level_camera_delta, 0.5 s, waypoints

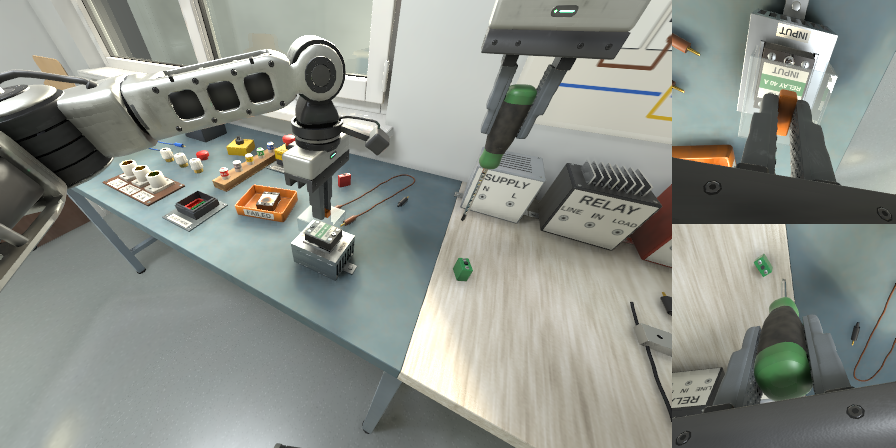R 212 110 308, 0 100 0, -91 0 41, 29. L -25 264 333, 0 100 0, -49 0 -87, 11. Base. Head 6 42. Camera 398, 0 67 74, 100 0 0

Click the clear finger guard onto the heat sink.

R500500500500500500490 L500506500500501500489
